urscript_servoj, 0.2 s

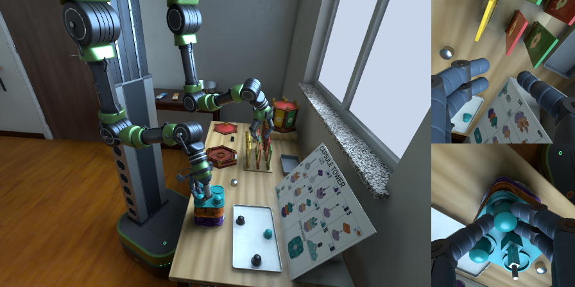R joints -6 -7 117 -18 -74 -153, 472 -211 145, 0 0 -100, -93 36 0, 18, tips 0 -17 146, 12 17 147, -12 18 147. L joints -6 3 116 -27 -88 -131, 521 217 203, 9 -9 -99, 67 74 -1, 30, tips 0 24 146, 12 -23 146, -12 -23 147. Torso joints 664. Base. Camera 809 -675 722, -44 73 -53, 85 53 3
servoj([-0.1105, -0.1199, 2.0345, -0.3146, -1.2911, -2.6751]) # right
rq_move(219) # right
set_thumb([0.000, -0.017, 0.146]) # right
set_index([0.012, 0.017, 0.147]) # right
set_middle([-0.012, 0.018, 0.147]) # right
servoj([-0.0980, 0.0458, 2.0276, -0.4733, -1.5364, -2.2794]) # left
rq_move(194) # left
set_thumb([0.000, 0.024, 0.146]) # left
set_index([0.012, -0.023, 0.146]) # left
set_middle([-0.012, -0.023, 0.147]) # left
set_torso([0.664])
set_base([0.000, 0.000, 0.0000])

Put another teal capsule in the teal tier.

servoj([-0.1114, -0.1227, 2.0293, -0.3156, -1.2824, -2.6714]) # right
rq_move(249) # right
set_thumb([0.000, -0.011, 0.144]) # right
set_index([0.012, 0.012, 0.145]) # right
set_middle([-0.012, 0.014, 0.146]) # right
set_base([0.000, 0.000, 0.0002])
